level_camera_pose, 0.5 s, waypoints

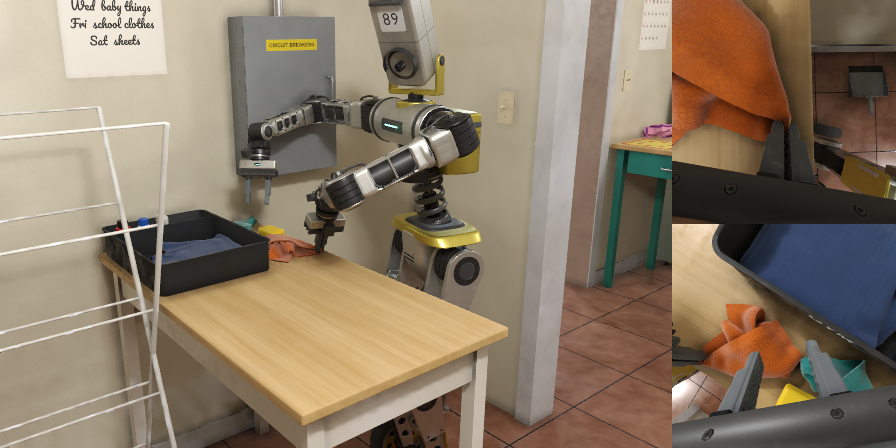R -244 471 1878, -4 94 -33, -99 0 14, 46. L -58 612 1840, -20 92 33, 92 5 40, 3. Base. Camera 631, 0 28 96, 100 1 0
R439618720496594467401500514046 L485653710480592533592505540003 B500500500

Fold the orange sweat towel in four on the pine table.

L487641705483594530590503543000
